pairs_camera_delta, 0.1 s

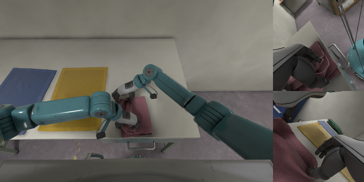R -69 46 661, -20 56 81, -97 0 -24, 42, tips 16 19 124, 22 76 125, 4 76 125. L -50 165 583, -20 55 81, -97 0 -24, 48, tips 15 -18 125, 21 -81 125, 4 -81 125. Base. Head 0 57. Camera 1425, 0 -54 -84

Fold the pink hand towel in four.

R: position x=-1 y=-1 z=-1 rotation rx=+0.0 ry=-0.1 rz=+0.0 grip=+2 thumb thumb_x=+0 thumb_y=-1 thumb_z=+0 index index_x=+0 index_y=+1 index_z=+0 middle middle_x=+0 middle_y=+1 middle_z=+0 | L: position x=-1 y=+0 z=-1 rotation rx=+0.2 ry=-0.2 rz=+0.1 grip=+1 thumb thumb_x=+0 thumb_y=-1 thumb_z=+0 index index_x=+0 index_y=-1 index_z=+0 middle middle_x=+0 middle_y=-1 middle_z=+0 | base forward=+0 left=+0 turn_left=+0.0
